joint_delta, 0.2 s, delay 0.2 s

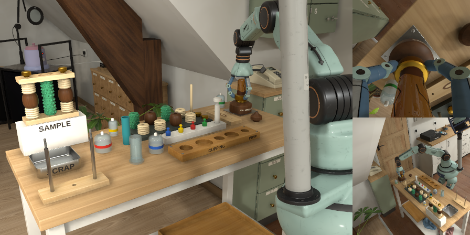R joints 26 46 59 4 67 -135, 566 -280 75, 0 0 -100, -30 95 0, 50, tips 0 -33 146, 29 17 146, -28 16 146. Torso joints 256. Base. Camera -491 788 482, 78 -53 -33, -56 -83 -1

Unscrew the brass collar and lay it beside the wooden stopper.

R500500499499502159486t500532486i463476476m537479476 B500500500
